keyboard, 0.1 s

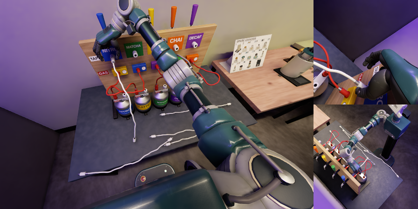R -234 300 483, -21 98 6, -91 -17 -37, 56, tips 15 11 125, 23 82 125, 7 83 125, -10 40 66, -21 39 59. Base. Head -16 56. Camera 721, 0 83 56, 100 0 0

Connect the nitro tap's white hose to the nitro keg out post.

> a9 f7 s19 i2 e1 l1 x1
